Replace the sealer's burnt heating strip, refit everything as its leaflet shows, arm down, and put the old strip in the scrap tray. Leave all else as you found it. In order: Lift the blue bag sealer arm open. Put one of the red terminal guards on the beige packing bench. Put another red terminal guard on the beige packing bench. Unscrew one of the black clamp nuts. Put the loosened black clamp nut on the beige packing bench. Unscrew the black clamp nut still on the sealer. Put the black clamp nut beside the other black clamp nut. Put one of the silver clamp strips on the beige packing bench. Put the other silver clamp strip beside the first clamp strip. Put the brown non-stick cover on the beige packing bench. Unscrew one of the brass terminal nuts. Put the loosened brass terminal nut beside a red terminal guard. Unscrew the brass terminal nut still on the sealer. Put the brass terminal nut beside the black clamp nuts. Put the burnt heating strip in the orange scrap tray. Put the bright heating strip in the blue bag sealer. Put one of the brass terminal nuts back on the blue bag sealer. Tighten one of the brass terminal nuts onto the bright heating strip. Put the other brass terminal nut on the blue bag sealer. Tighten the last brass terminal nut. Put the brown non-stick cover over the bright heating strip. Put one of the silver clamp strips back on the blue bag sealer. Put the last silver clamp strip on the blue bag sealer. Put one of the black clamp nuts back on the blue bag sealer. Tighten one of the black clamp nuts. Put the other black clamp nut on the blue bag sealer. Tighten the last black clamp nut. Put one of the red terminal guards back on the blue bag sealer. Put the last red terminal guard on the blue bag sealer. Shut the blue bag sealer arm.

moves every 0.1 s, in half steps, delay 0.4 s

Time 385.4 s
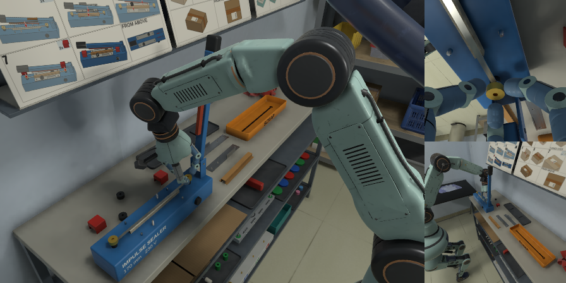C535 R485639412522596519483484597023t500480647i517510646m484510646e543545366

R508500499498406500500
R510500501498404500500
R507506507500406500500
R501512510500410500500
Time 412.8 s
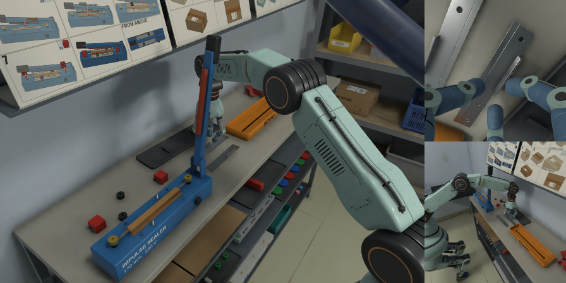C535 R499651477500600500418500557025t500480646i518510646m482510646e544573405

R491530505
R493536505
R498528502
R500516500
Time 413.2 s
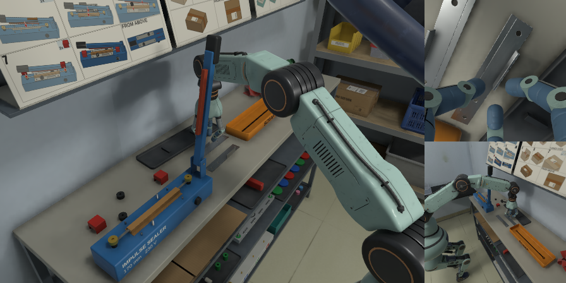C535 R499651478500600500418500557025t500480646i518510646m482510646e544574406

R500506500
hold
hold
Rt500505500i497498500m504498500
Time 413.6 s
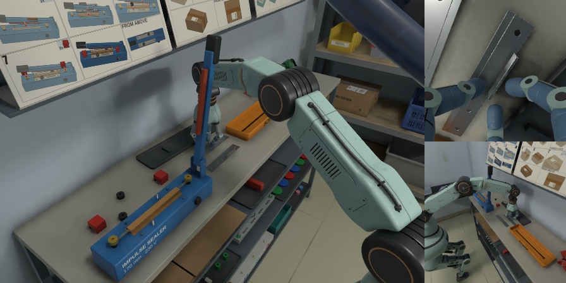C535 R498658479500600500419500558025t500480646i518510646m482510646e543578407

hold
Ri496498500
Rt500505500i496498500m504498500
Rt500505500i496498500m504498500
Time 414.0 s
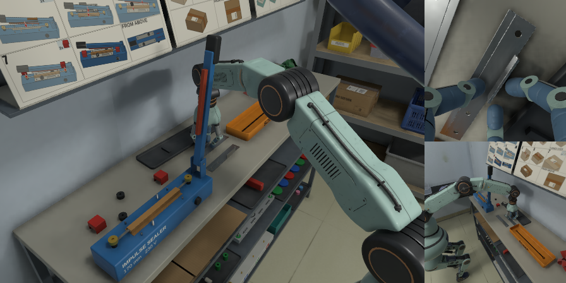C535 R498659479500600500419500558025t500480646i518510646m482510646e543578407

Ri496498500m504498500
Rt500505500i496498500m504497500
Rt500505500i496498500m504497500
Rt500499500i496497500m504497500
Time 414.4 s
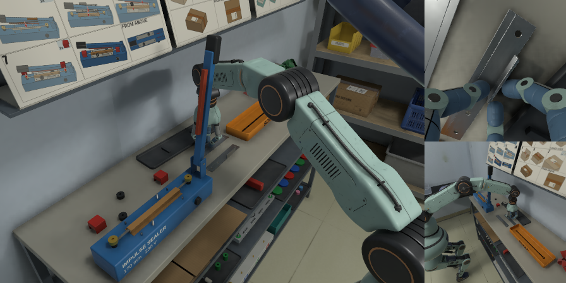C535 R498659479500600500419500558014t500486646i514508646m487508646e543578407

Rt500499500i496497500m500500499
Rt500499499i495496499m499500499
Ri495497499
Rt500515492i483490488m518489489
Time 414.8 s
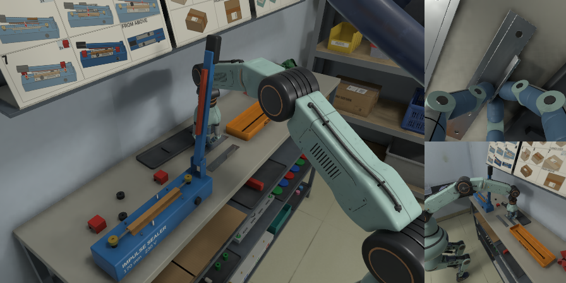C535 R498658479500600500419500558006t500490647i510506647m490506647e543578407

Rt500528482i470482471m533481473
R500498500t500536471i463477455m540477456
R500490500t500534472m538478458
R500482500t500534473i464478457
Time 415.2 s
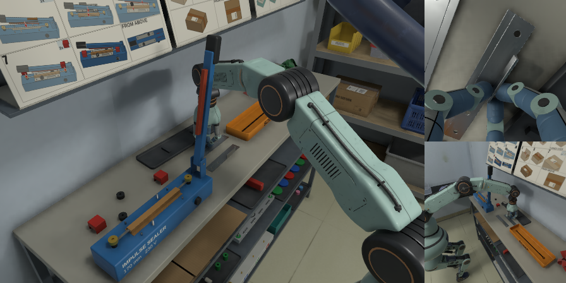C535 R498659479500600500419500558005t500488647i506505647m490506646e543578407

R500478500t500533474
R500476500
R500484500
hold
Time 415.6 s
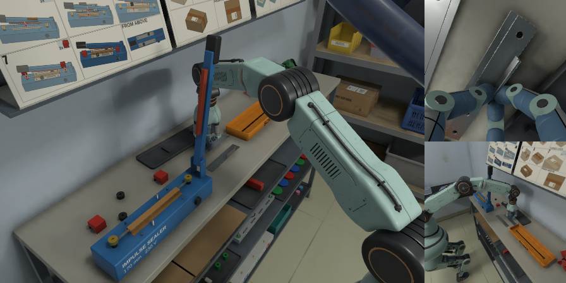C535 R498657479500600500419500558000t500491645i504504645m494504645e543578407

R500498500
hold
R500498496
R508492479495500508500
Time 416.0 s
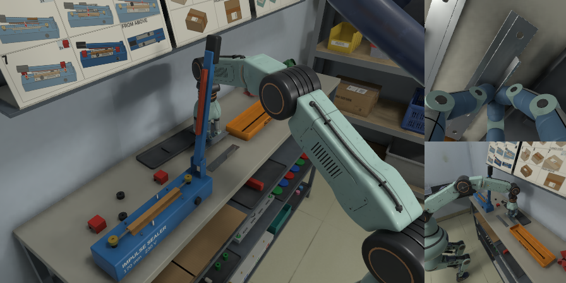C535 R498654479500600500419500558000t500492645i504504645m494504645e543576407

R519486456492500515500
R529478433490502517500
R537472413490504517500
R538470406490506515500
R538470404491508511500
R537472401491508509500
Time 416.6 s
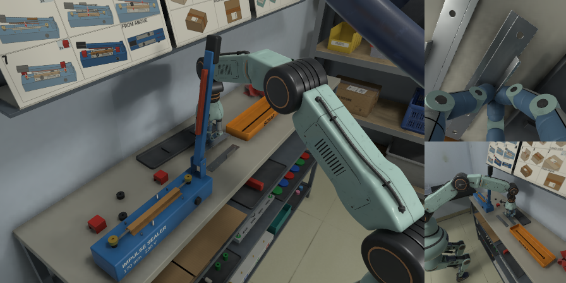C535 R499652474494600497419497558000t500492645i504504645m494504645e546569404

R535472401493506507500
R531474399
R523478396498500496500
R509484394503494488500
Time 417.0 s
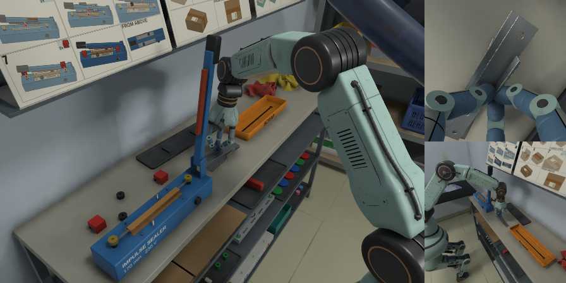C535 R507646454483598492422491562000t500492645i504504645m494504645e555550389

R491490394508490481500
R466490400512492479500
R441490413514498481500
R423490429511504487500
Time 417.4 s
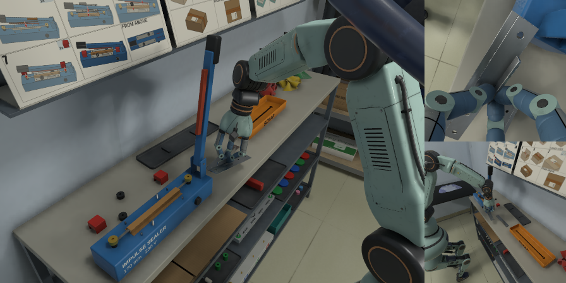C535 R514641432480598491424491564000t500492645i504504645m494504645e563538372

R409490444509506493500
R402490453506510497500
R398490461506512499500
R399492465506510499500
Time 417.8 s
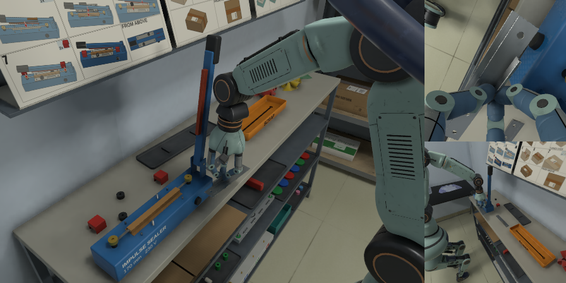C535 R508639411494600499421495561000t500492645i504504645m494504645e565533360

R399494465504506500500
R401500467500496502500
R407506468494486501500
R426510474490480499500
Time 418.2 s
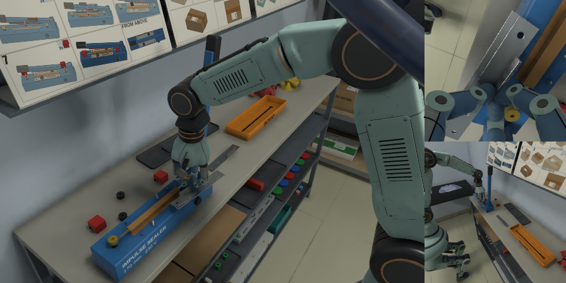C535 R487637401498600506425495566000t500492645i504504645m494504645e557537361

R450510483490478499500
R475506493492484501500
hold
R502500500
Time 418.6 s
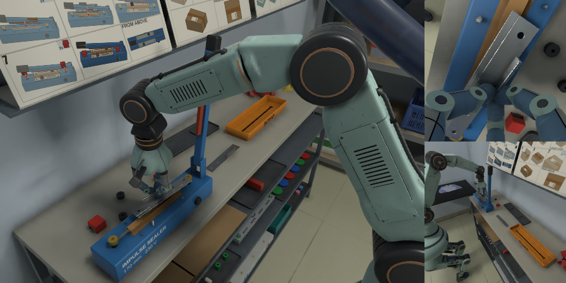C535 R465637393499600506423495564000t500492645i504504645m494504645e542544362

hold
R500502500
R500506500502500502500
R500510500504498504500
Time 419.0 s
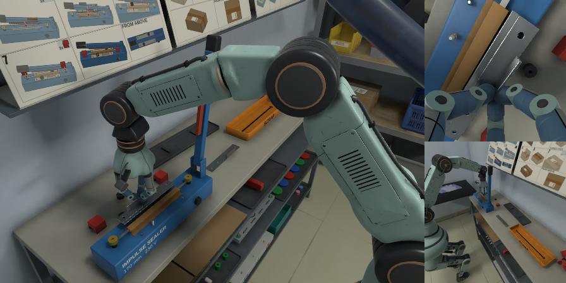C535 R458638391499600501417499555000t500492645i504504645m494504645e536549363

R500510500
R500510500502500500500
R500512502
R500512500
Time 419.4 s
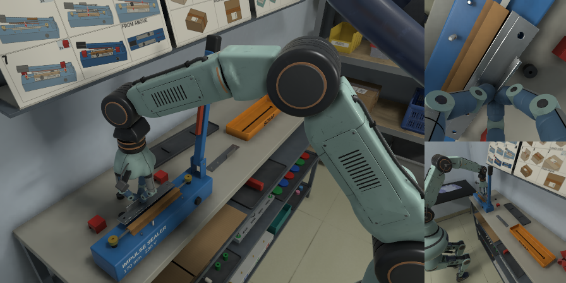C535 R458639391498600501417498555000t500492645i504504645m494504645e537549363

R500512500
R500510500
hold
hold
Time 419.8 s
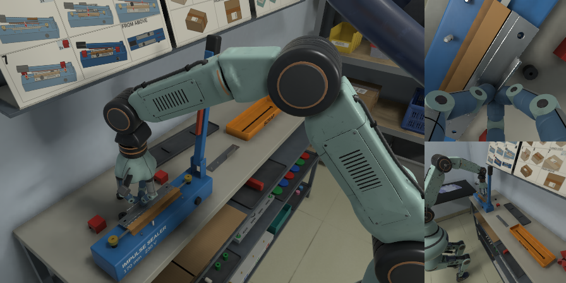C535 R458642391497600503416496555000t500492645i504504645m494504645e537549363

R500502500t500526482i470481470m531482471
Rt500509495i488493492m512493492
Rt500499500i501500500m499500500
Rt500497500i502501500m498501500
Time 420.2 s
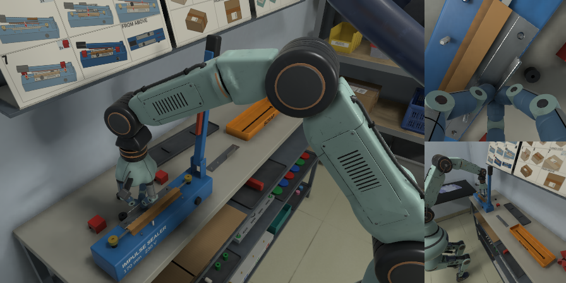C535 R458644391497600503416496555000t500492645i504504645m494504645e536549363

Rt500495500i504502500m496502500
Rt500489500i511505500m492504500
Rt500487501i513505500m492504501
Rt500486502m493504502
Rt500489502i505502501m496502501
Rt500491502i501500501
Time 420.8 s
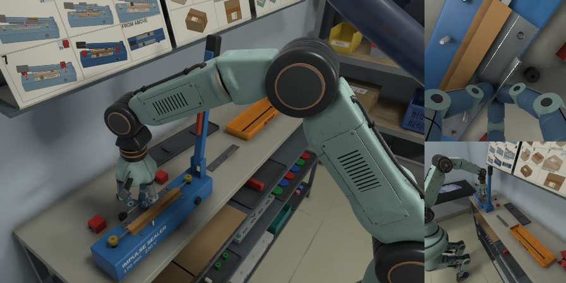C535 R458644391497600503416496555005t500488645i507506646m491506645e536549363

Rt500493502
Rm499500500
Rt500494503
Rt500495503
hold
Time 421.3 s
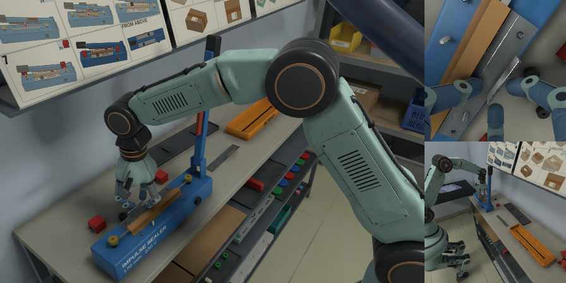C535 R458644391497600503416496555027t500477645i518511647m483510646e536549363

Rt500495503
hold
Rt500495503
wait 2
Rt500495502
R502504500t500493502i501501500m498501500
R504486502500498502500
R512468505498498504500
R543466513495498512500
R576474522492500517500t500504499
R596486526492502515500t500506498
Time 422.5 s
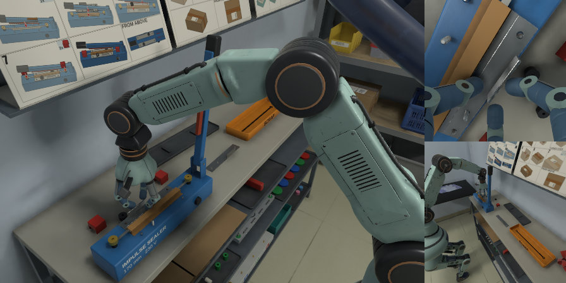C535 R458643391497600502416496555026t500478647i518510647m482510646e536549363

R604494525495504512500t500506498
R606500523495506510500
R606504525495506508500
R601508535495506506500
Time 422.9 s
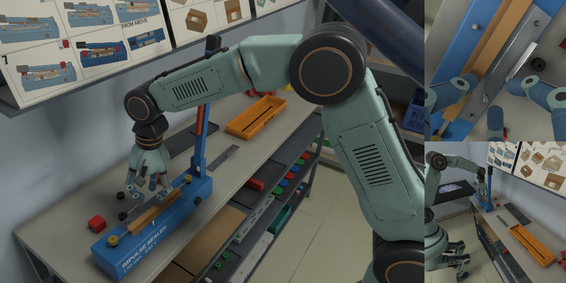C535 R467637394489599499416492554032t500472649i519511647m481511646e547542363

R594510546496508504500
R582516561494508501500
R568520576494508499500
R551524588494508495500
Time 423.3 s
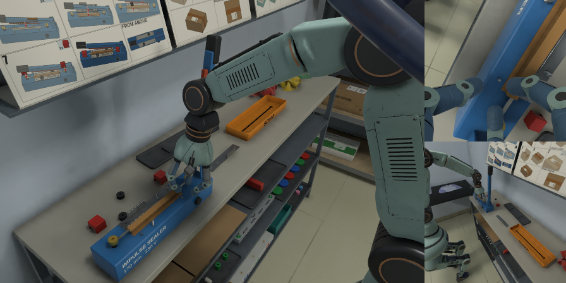C535 R490637399481598496419486557028t500477647i519511647m481511646e564534359

R536524596495510491500
R525526603497510490500
R517528604499508490500
R511526604505508488500
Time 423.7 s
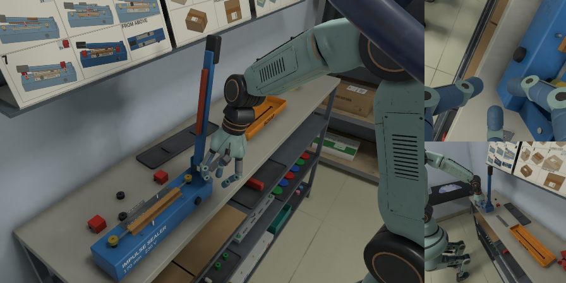C535 R508640412478597493423487563028t500477647i519511647m481511646e568533360

R507524603509506487500
R499522600516500484500
R494518596518492482500
R492514578512482485500
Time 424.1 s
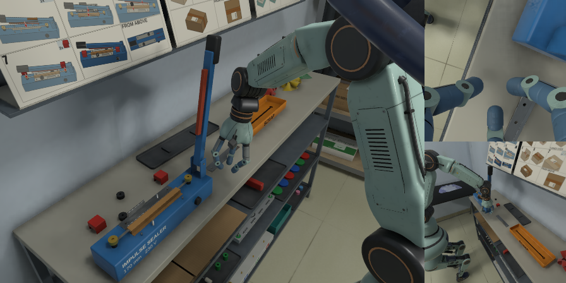C535 R515646434483598491427494568028t500477647i519511647m481511646e562540375

R492510555503476488500
R495504530501482492500
hold
hold
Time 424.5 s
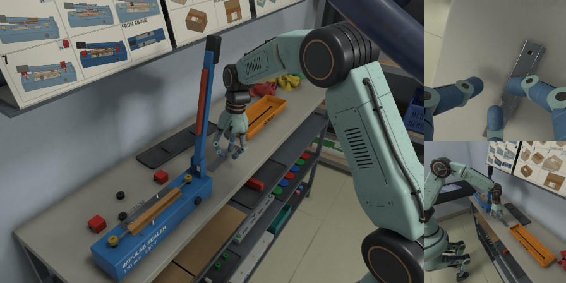C535 R516650456494600499426496567028t500477647i519511647m481511646e556549388

hold
R500516500
R500532498502498500500
R500534498
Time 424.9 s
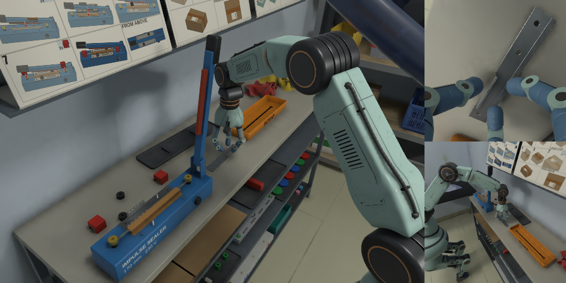C535 R515651464500600500418501558028t500477647i519511647m481511646e553555394

R500526498
R500516500
R500506500
hold
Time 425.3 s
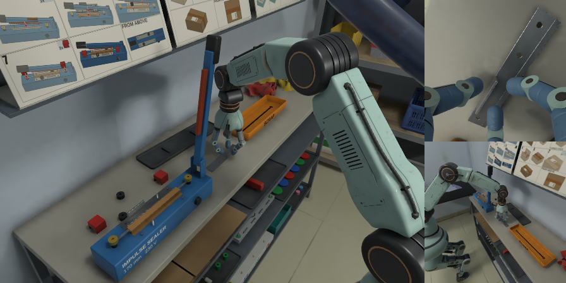C535 R515655463500600500418500557028t500477647i519511647m481511646e552556394

hold
Rt500505500i495497500m504498500
hold
Rt500505500m504498500
